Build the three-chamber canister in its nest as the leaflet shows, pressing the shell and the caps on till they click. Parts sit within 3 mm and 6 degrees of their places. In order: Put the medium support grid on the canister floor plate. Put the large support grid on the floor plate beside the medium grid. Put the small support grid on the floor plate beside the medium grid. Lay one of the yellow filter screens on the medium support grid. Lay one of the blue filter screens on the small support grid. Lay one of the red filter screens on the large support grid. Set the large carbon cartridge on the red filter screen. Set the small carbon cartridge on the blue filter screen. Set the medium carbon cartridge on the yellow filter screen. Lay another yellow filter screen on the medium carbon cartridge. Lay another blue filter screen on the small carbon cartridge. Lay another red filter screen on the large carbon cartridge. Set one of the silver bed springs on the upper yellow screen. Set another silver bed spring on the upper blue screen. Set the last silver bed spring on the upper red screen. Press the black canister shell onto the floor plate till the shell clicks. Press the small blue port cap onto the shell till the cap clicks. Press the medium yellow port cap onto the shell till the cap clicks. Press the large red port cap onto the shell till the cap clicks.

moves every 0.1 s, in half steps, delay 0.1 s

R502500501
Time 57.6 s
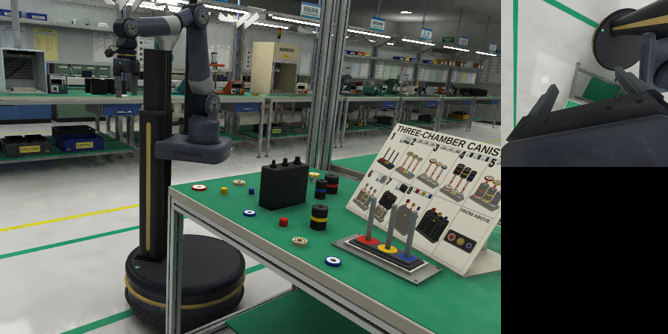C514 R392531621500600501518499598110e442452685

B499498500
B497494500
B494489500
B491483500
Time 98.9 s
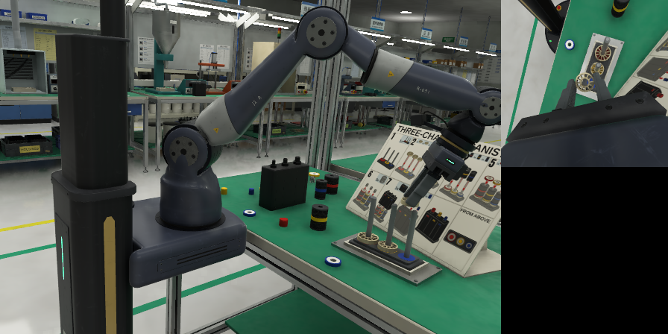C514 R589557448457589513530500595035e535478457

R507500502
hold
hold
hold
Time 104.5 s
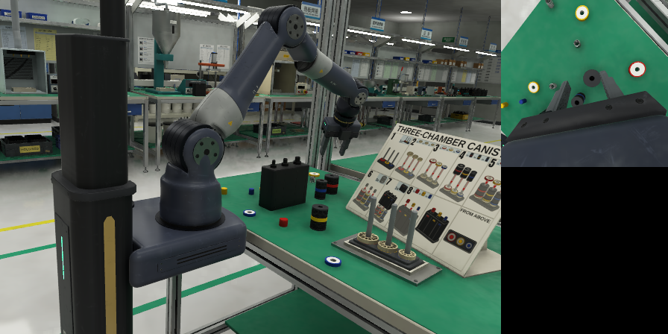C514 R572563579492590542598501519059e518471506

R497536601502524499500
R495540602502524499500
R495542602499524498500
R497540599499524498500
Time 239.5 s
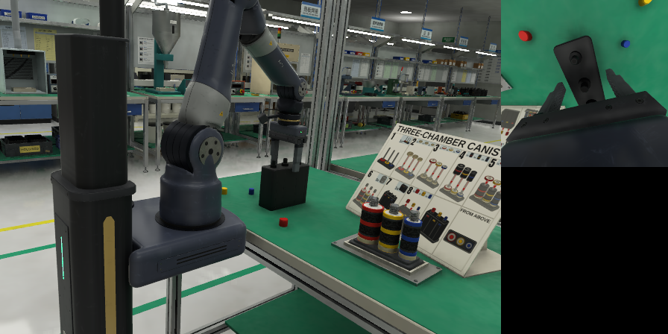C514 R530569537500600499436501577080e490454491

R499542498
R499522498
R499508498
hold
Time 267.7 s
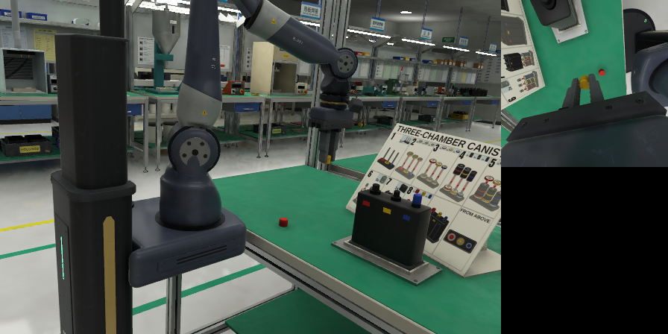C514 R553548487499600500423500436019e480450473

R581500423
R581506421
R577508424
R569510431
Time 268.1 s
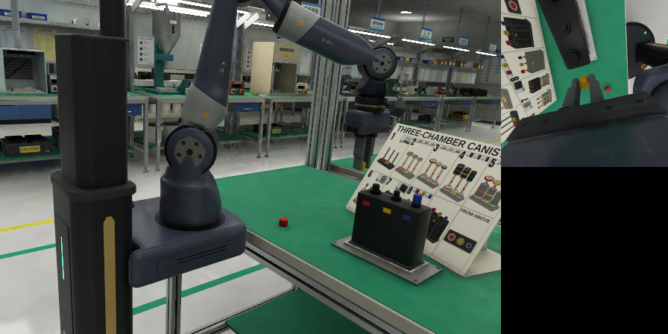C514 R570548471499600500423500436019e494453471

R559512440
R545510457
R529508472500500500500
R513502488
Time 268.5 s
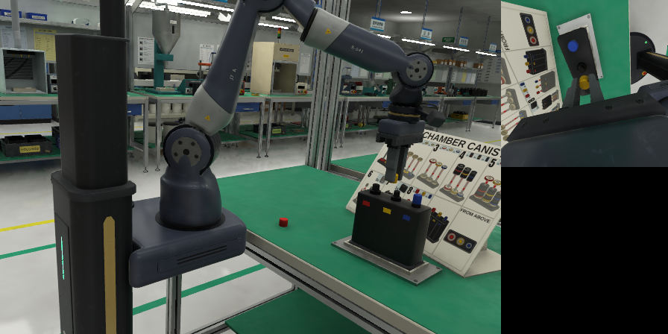C514 R583550458499600500423499436019e507457467

R503500497
hold
hold
hold
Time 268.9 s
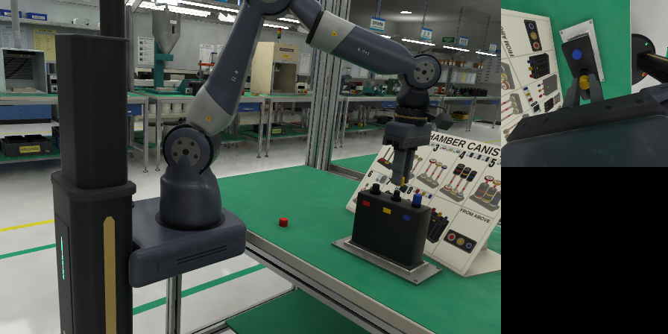C514 R585550457499600500423499436019e509458466

hold
hold
R496500501
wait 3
R500506500
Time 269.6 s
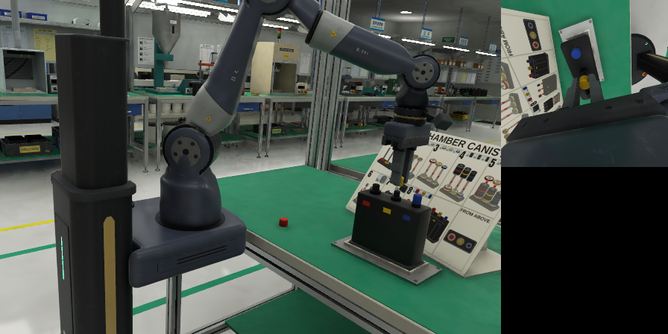C514 R584551457499600500423499436019e508458466

R500512500
R500518500
R500520500
R500520500
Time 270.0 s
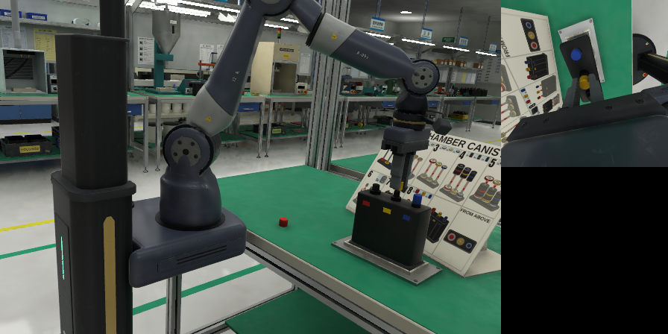C514 R584553457499600500423499436019e509458466

R500518500
R500516500
R498514501
R498516501
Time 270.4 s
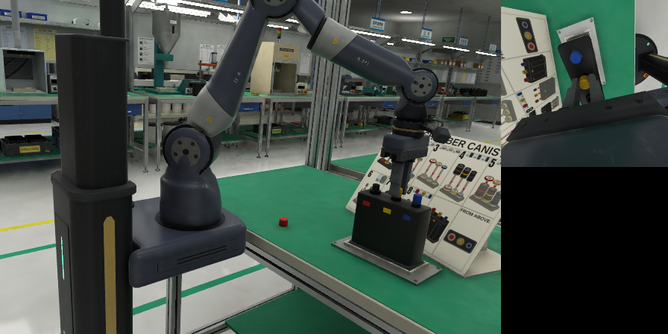C514 R585557457499600500423499436019e511459466

R498522501
R498524501
R498528501
R498530501
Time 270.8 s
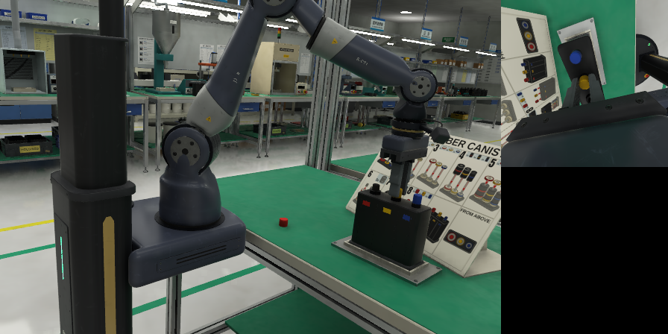C514 R585557457500600500423500436019e511459466

hold
hold
R498512501
R498502501501500502513
R498500501
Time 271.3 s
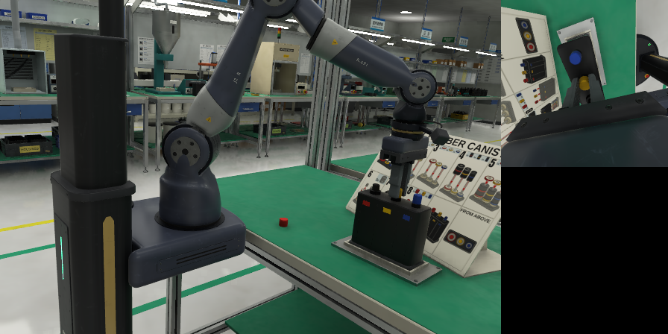C514 R585558457500600500423500436019e512459466

hold
hold
R500496500
R500484500
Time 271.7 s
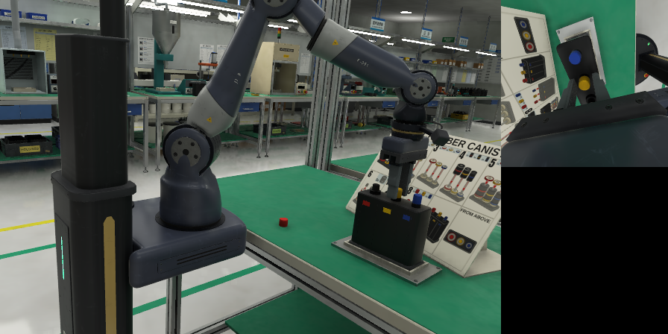C514 R584558457499600500423499436032e512460466

R498470501
R494450506
R486438515
R463454536500498500500
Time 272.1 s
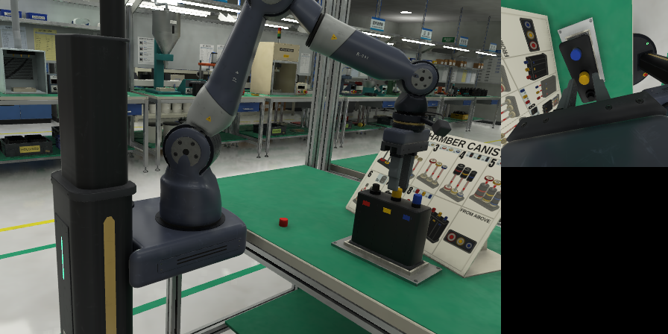C514 R584552457499600500423500436032e509458466

R439480560500496500507
R427504568
R424522567
R426536558
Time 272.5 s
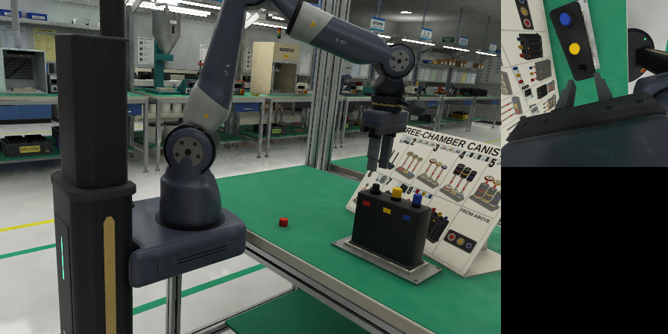C514 R573546468500600500424500435039e496453470

R424548552
R427558547
R430562544
R431566542
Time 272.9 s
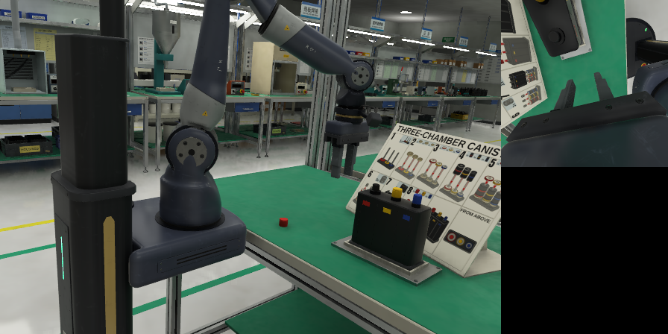C514 R557556480500600500424500435039e487451473

R431566540500502500500
R431566540
R431564540
R438560536
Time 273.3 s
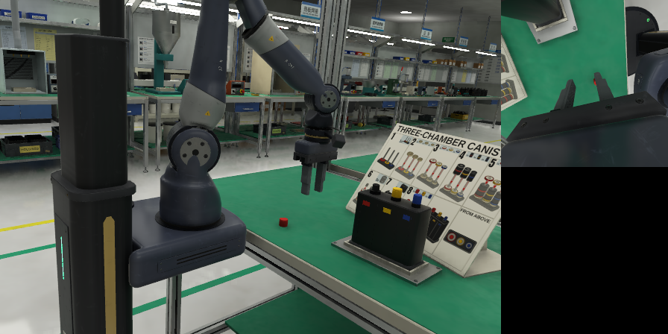C514 R542571489500600499424499435039e486451475

R447552531
R463536522
R475522514
R487510506501502502500
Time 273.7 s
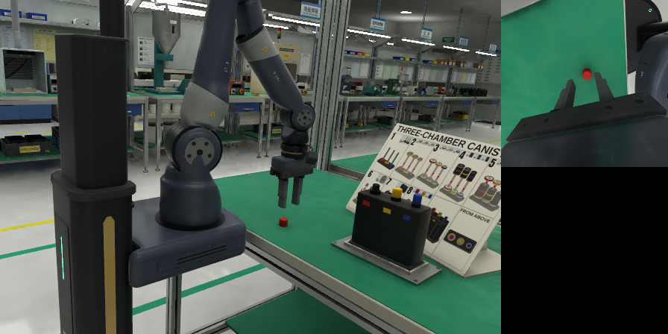C514 R530582495500600499424499435039e489452478

hold
R500500500
hold
hold
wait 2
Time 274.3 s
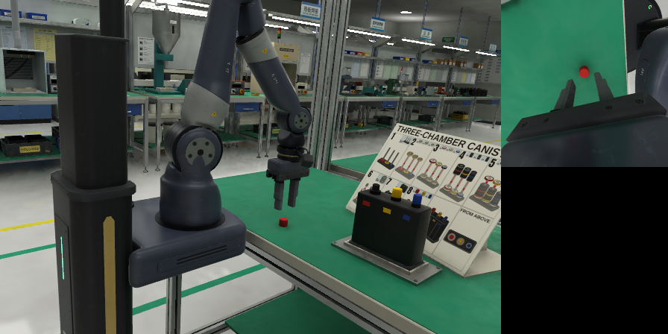C514 R529583496499600499423499436039e490452479

R501500498
hold
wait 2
R500514500
R500530500
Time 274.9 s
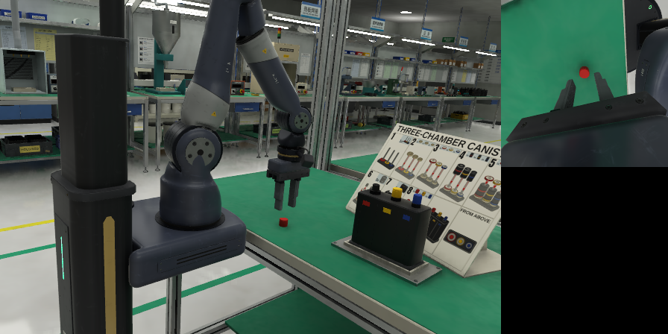C514 R529584496499600499423499436039e490452479

R500542500
R500546500
R500536500
R499522498
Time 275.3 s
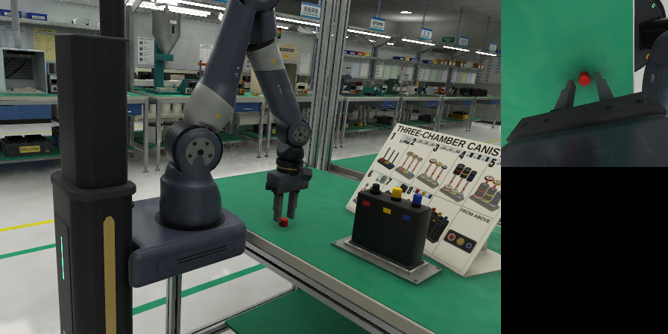C514 R529593496499600499423499436039e502456484

R499510498
hold
hold
R500498500502500499474
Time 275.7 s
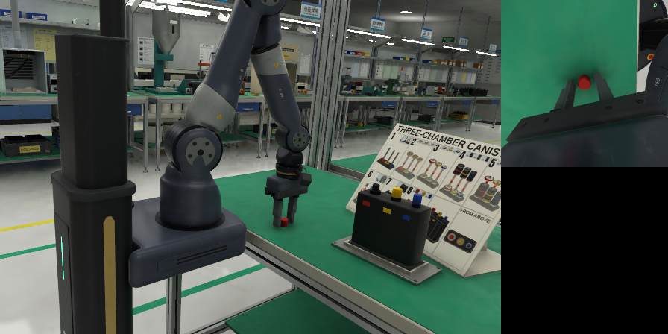C514 R529595496499600499423499436039e503457485

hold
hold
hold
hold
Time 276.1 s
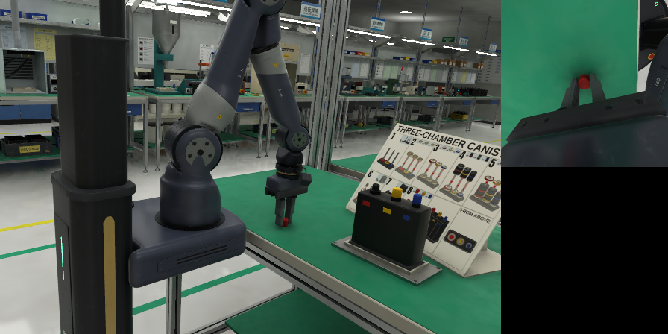C514 R529595496499600500423500436022e503457484

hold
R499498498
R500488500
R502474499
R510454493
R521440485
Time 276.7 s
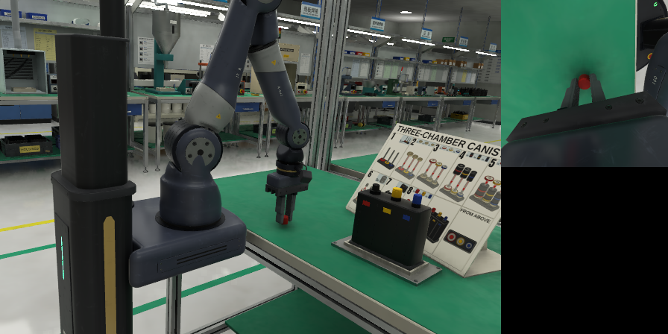C514 R529592496499600500423499436022e500455483

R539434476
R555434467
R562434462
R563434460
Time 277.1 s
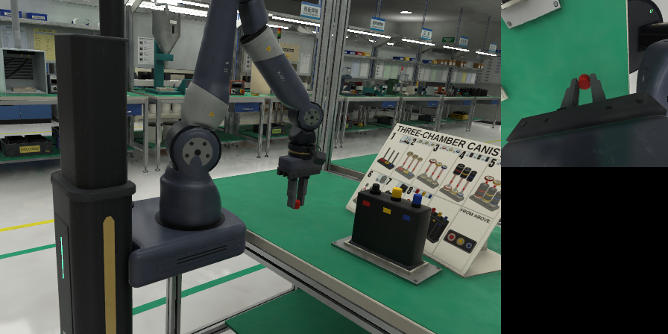C514 R537578491499600501423500436023e490452476

R563438460
R565440459
R565440459
R567442459
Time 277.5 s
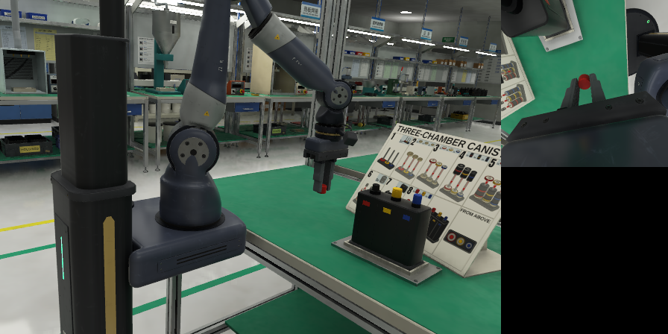C514 R550565483499600501423500436022e488451473

R571446458
R570454456
R564468457
R559480459
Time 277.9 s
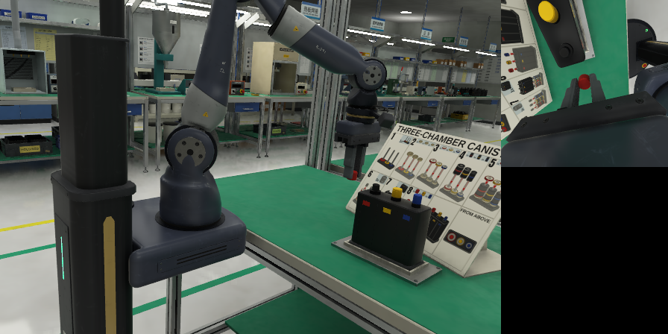C514 R565553474499600500423499436022e493453471

R545492470
R530500481
R514502492
hold
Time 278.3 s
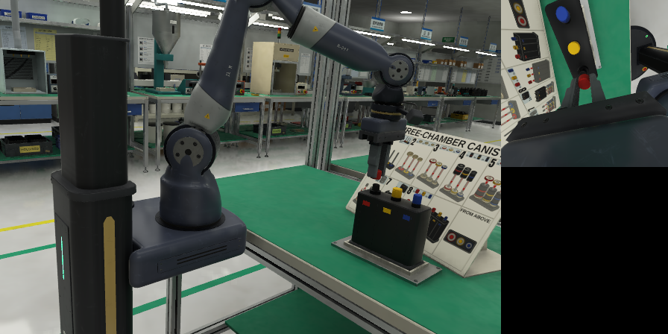C514 R576550467499600500423499436022e501455470

R498500499499498498500
hold
R498498501
hold
